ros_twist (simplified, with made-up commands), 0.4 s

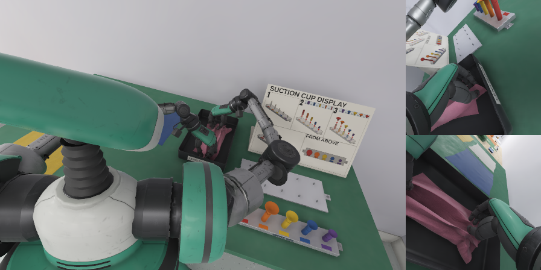R 604 -318 20, 2 4 -100, 32 95 4, 9, tips 15 33 124, 21 59 125, 4 55 126, -13 55 122, -28 56 109. L 416 -256 20, 0 -5 -100, 32 95 -5, 8, tips 15 -35 125, 21 -57 125, 4 -58 125, -13 -58 121, -28 -59 109. Base. Camera -124 -155 619, 74 -11 -67, -5 -99 11

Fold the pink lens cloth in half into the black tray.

right_twist: {linear: {x: -0.004, y: -0.011, z: 0.000}, angular: {x: 0.04, y: 0.00, z: 0.00}}
right_gripper: {position: 0.000}
right_thumb: {thumb_x: 0.000, thumb_y: 0.015, thumb_z: -0.001}
right_index: {index_x: 0.000, index_y: -0.015, index_z: 0.001}
right_middle: {middle_x: 0.000, middle_y: -0.006, middle_z: 0.000}
right_ring: {ring_x: 0.000, ring_y: -0.012, ring_z: 0.000}
right_little: {little_x: -0.001, little_y: -0.011, little_z: 0.000}
left_twist: {linear: {x: -0.004, y: -0.013, z: 0.001}, angular: {x: -0.03, y: 0.01, z: 0.00}}
left_gripper: {position: 0.000}
left_thumb: {thumb_x: 0.002, thumb_y: -0.016, thumb_z: -0.001}
left_index: {index_x: 0.000, index_y: 0.015, index_z: -0.001}
left_middle: {middle_x: 0.000, middle_y: 0.016, middle_z: 0.000}
left_ring: {ring_x: 0.000, ring_y: 0.016, ring_z: 0.000}
left_little: {little_x: 0.002, little_y: 0.016, little_z: 0.000}
cmd_vel: {linear: {x: 0.000, y: 0.000}, angular: {z: 0.000}}
